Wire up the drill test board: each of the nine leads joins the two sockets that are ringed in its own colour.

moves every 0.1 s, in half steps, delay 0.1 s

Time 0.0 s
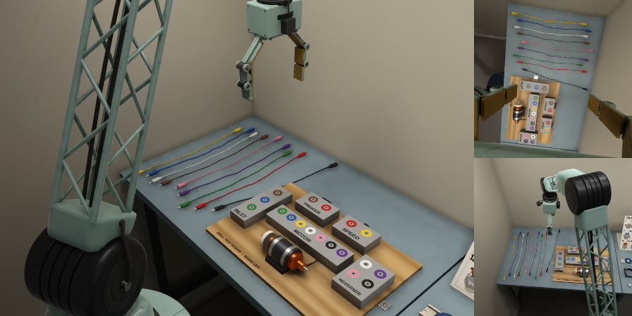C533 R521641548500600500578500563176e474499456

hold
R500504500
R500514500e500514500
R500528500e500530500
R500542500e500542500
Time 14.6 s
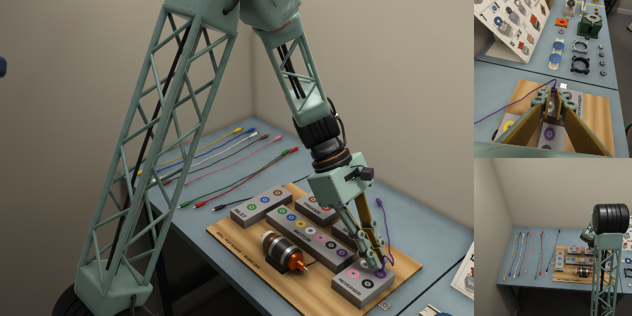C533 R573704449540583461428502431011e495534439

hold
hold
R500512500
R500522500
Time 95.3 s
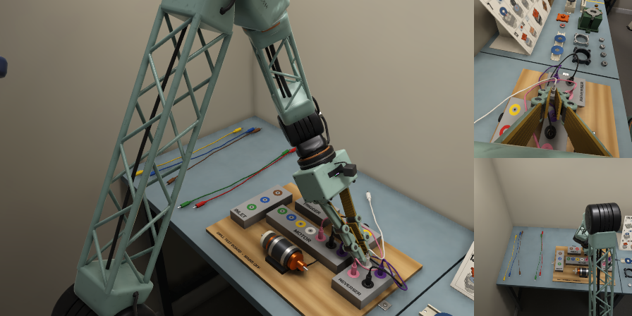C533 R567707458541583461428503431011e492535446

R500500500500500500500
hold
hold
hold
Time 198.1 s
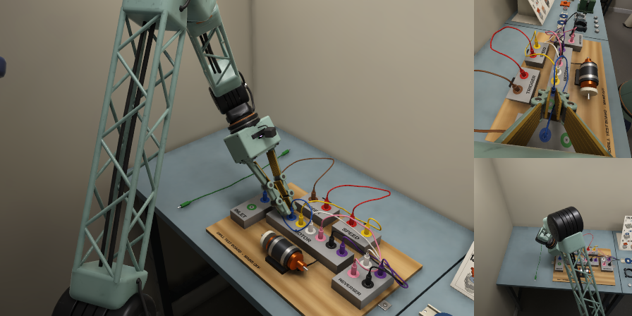C533 R526707503543581460428503431011e468542473

R498496500
R498496500
hold
hold
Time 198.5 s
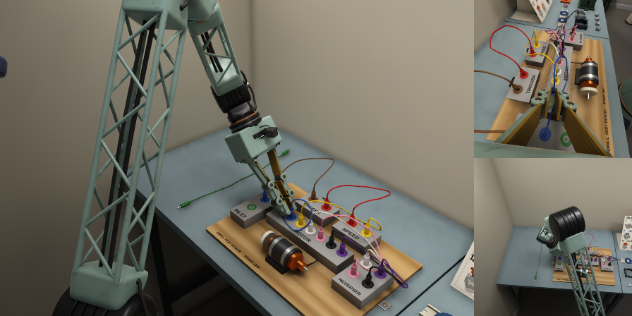C533 R526707503541582461428503431011e468541471

R500500500
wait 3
R500500500500500500512
hold
hold
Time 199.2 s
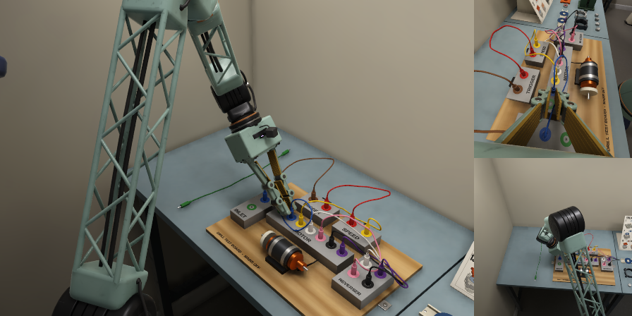C533 R526707503541582461428503431012e468541471

hold
R495494505502498500500
R480478515504496499500
R462454530506492499500
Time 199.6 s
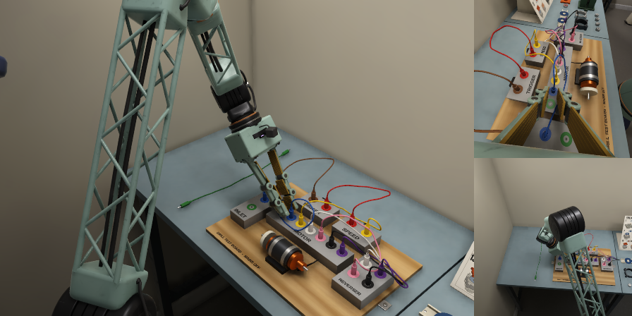C533 R526706503541582461428504431023e468541470

R444432545508484501500
R433422553505478507500
R429420554497472519500
R433430553489466530500
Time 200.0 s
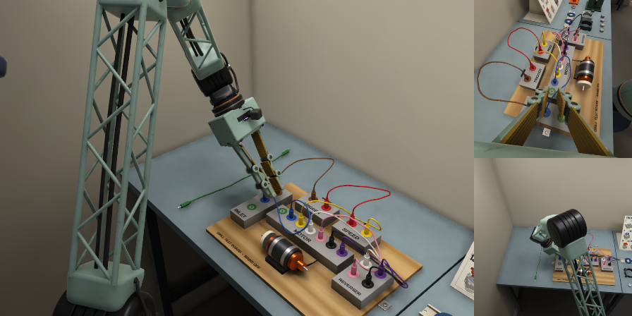C533 R515694512544584470436506424023e458534462

R438446544484464537500
R442464542482462541500
R441480540482462543500
R441490538483460545500
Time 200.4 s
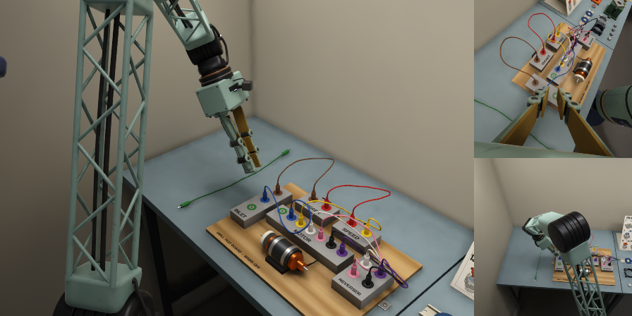C533 R502682522532590471459486410023e454530457

R443504537483460549500
R447514537486460551500
R449520536488460554500
R449526534493460556500
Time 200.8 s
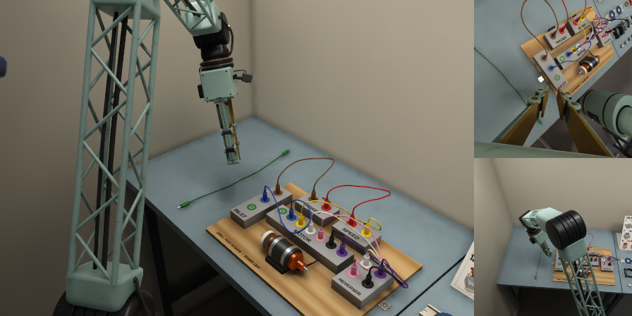C533 R490681529511594467495467406023e457534463

R451534536495460559500
R449540536499460561500
R448548541502462564500
R445556539504464564500
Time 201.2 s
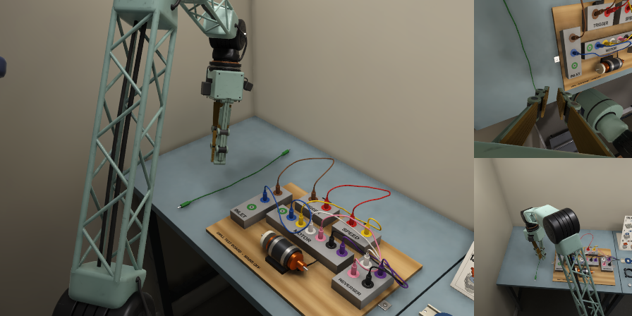C533 R479687537485591462536469412023e464543475

R448566541506468562500
R455568535506474552500
R473562524506484538500
R485546510504492524500
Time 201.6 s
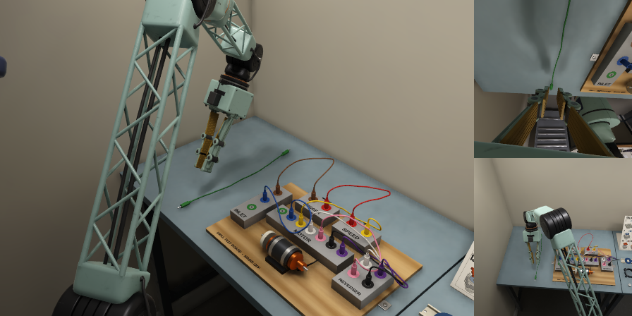C533 R468699545460581457565492424023e472559492

R496524503
R500508500501502504500
hold
hold
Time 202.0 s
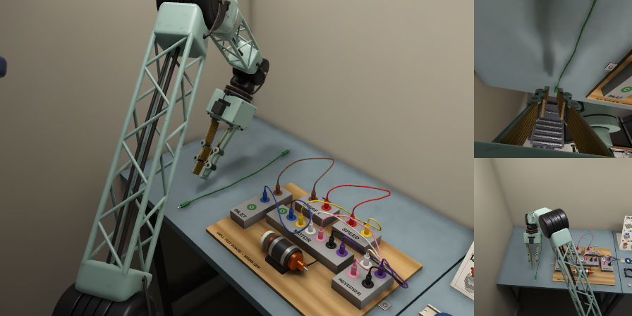C533 R466704546453576456568500427023e476565497

hold
hold
R490506485497502505500
R479514467492504511500
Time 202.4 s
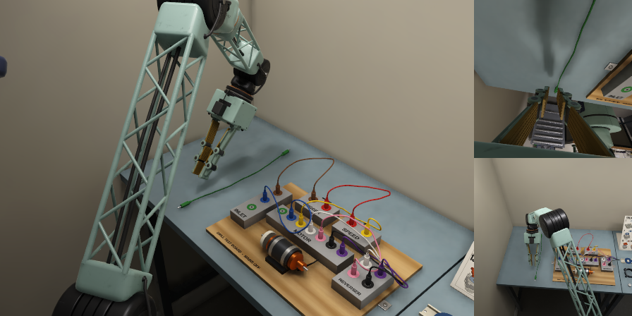C533 R466705546453576456568500426023e476565497

R470528450485506523500
R467538442480510529500
R470548450478510526500
R476550463481506519500
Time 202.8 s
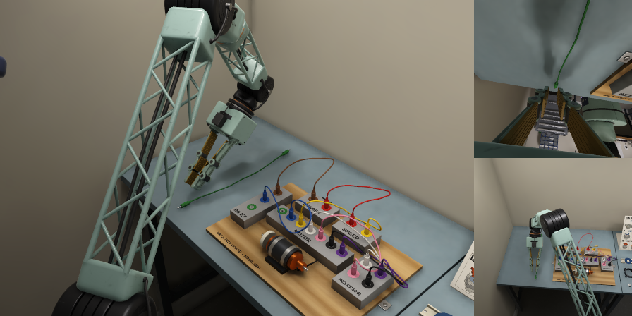C533 R460710537441565452564502423023e481570500

R483544480488502512500
R492530489493500505500
R497514494
R500506500
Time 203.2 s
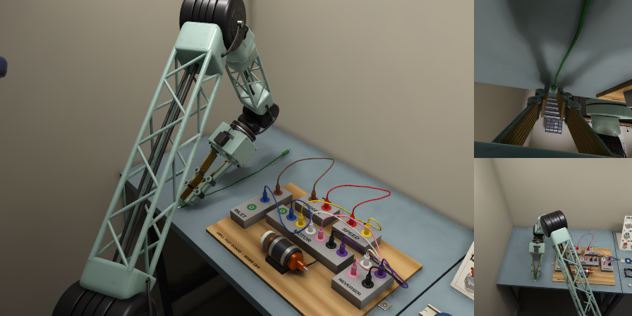C533 R456718532434554448562500422023e485581506

hold
hold
R500500500500500500477
hold
hold
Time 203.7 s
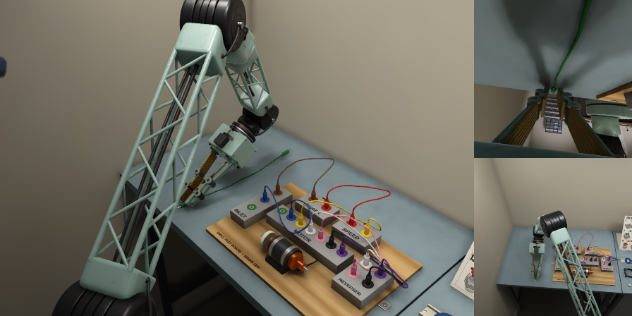C533 R456719532434554448562500422023e485581507

hold
hold
hold
hold
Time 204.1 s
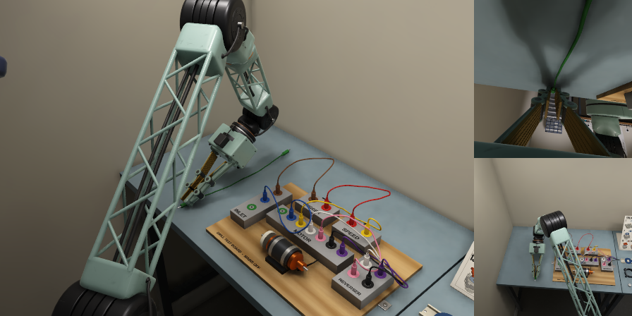C533 R456719532434554448562500422011e485581507

hold
R500476498504500497500
R500450498505500491500
R500424498504500475500
R500416500502500461500
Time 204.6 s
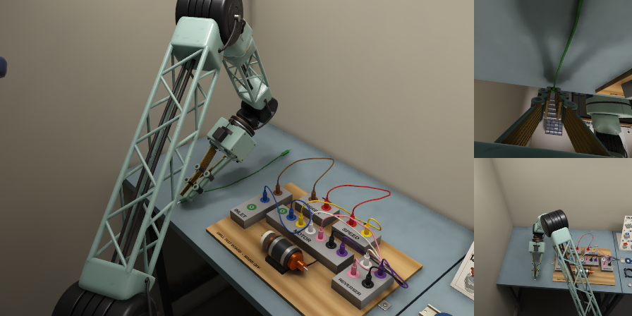C533 R457713532436558450562499421011e484576504

R502410500501500453500
R504414499502504447500
R504418497501508443500
R503418495505512441500
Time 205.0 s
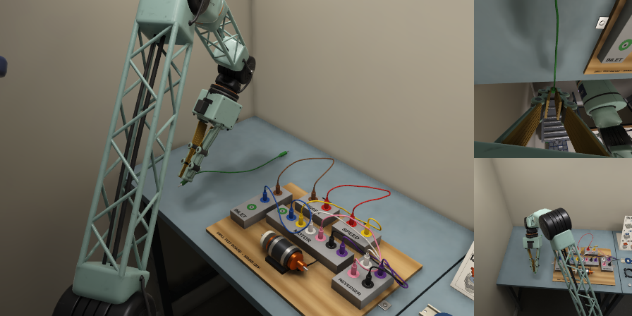C533 R457695531458577452555480419011e469555488

R505420495507516438500
R507420491512520437500
R509424491516522437500
R516430485521526440500
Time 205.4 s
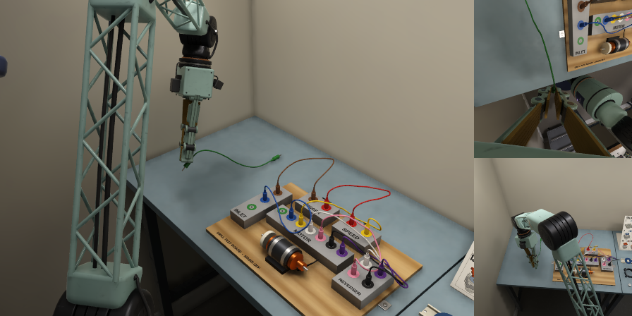C533 R458678530490592461531466411011e452537468

R526440484524530444500
R537460480524534450500
R547482476523534452500
R553506476521534456500
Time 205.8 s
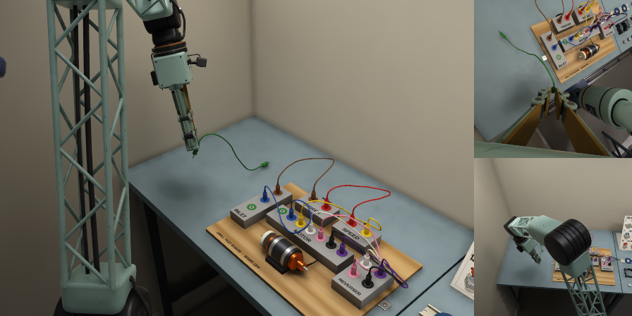C533 R464667526519595477497477403011e442525448

R555522473522534458500
R562536472522534462500
R568546471523534464500
R582558469518534471500
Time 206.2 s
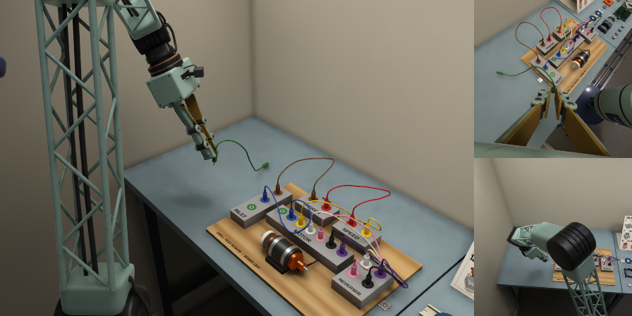C533 R477672520540590484469497405011e439523441

R594568469511532478500
R591580476498524488500
R569590485489516496500
R542582495486508498500
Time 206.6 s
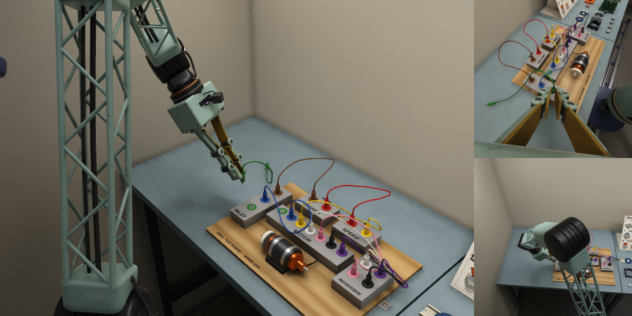C533 R495687515547586479450506414011e444527451

R518564499488504498500
R504536499494500499500
R500516500
hold
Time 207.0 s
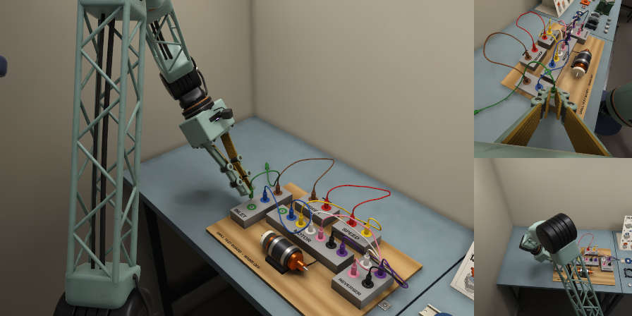C533 R498698515547583471448500415011e448535466

hold
hold
R500516500
R500530500
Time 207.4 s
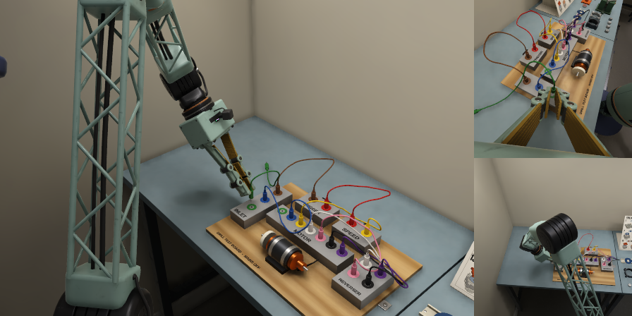C533 R498698515547584472448500415011e448535466

R502534500
R500526500
R500514500
hold
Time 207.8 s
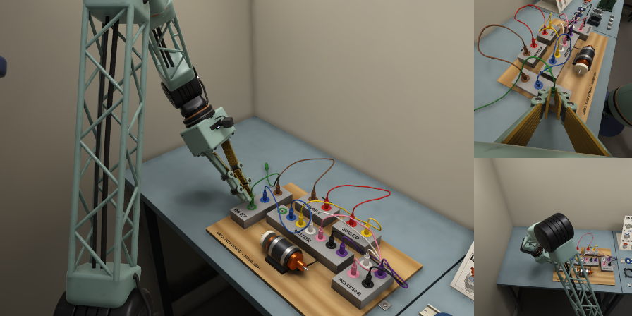C533 R498704514547583471448500415011e449538470

hold
R498512500
R498522500
R500526500
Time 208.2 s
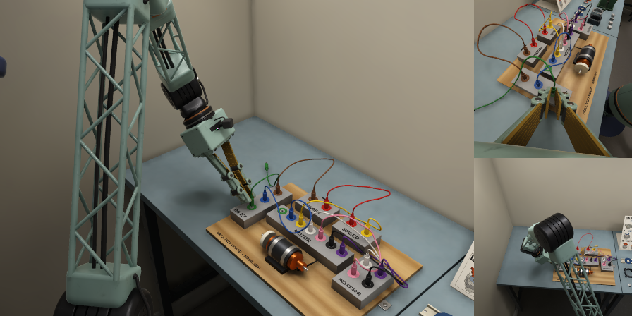C533 R498705514547583471448500415011e449538471

R500526500
R502522498
hold
hold
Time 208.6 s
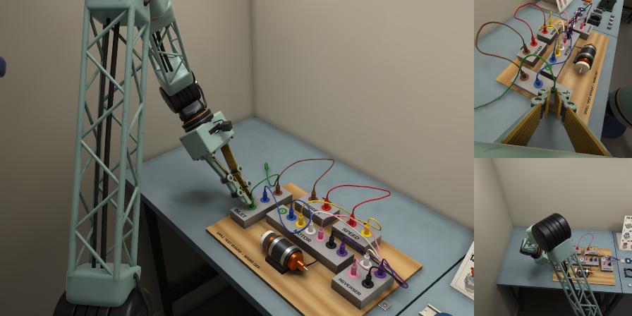C533 R498707515549582471448500415011e449540474

R500508500
R500498500
R500496498
hold
hold
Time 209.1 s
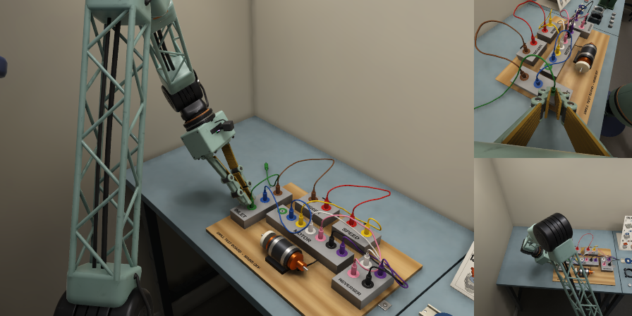C533 R498707514547584471448500415011e449539472

R500500500500500500500
hold
hold
hold
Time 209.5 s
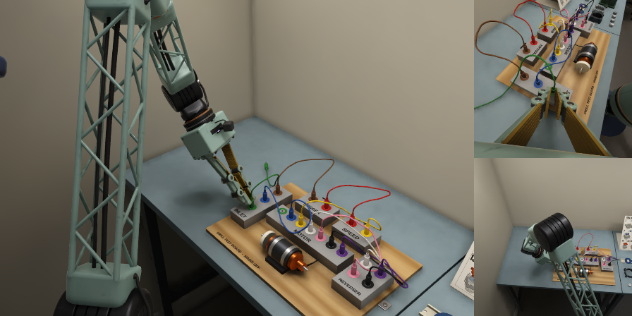C533 R498707514547584472448500414011e449538471

R500500500500500500519
hold
hold
hold
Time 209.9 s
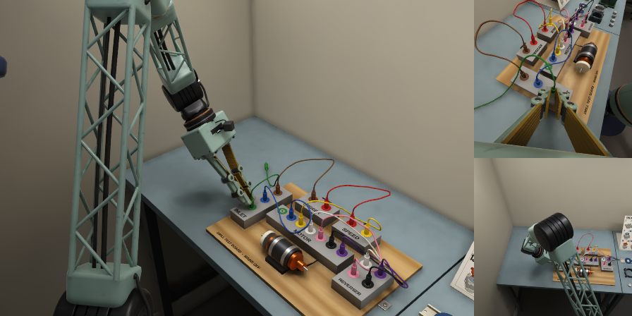C533 R498707514546584472448500415016e449538471

hold
hold
R498498500
R485484508502498500500
R469466519504492497500
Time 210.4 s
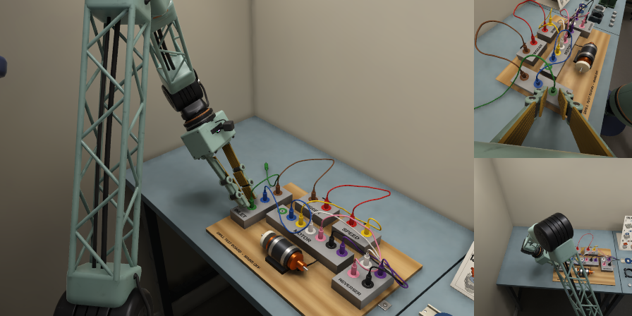C533 R498706515546584472448500415031e449538471

R456448527504478497500
R454440529500460498500
R462444526494444499500
R471456523486432498500
